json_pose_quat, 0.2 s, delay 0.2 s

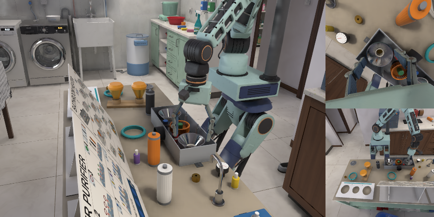R 396 367 901, 1 1 -100, 83 -56 0, 99. Base. Camera 754 1110 1361, -29 -86 -41, -95 31 2
{"arm": {"position": [0.396, 0.367, 0.901], "rotation": [0.001, -0.883, -0.469, -0.006], "gripper": 0.099}, "base": [0.000, 0.000, 0.000]}

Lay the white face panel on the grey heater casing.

{"arm": {"position": [0.396, 0.367, 0.926], "rotation": [0.001, -0.883, -0.469, -0.005]}}
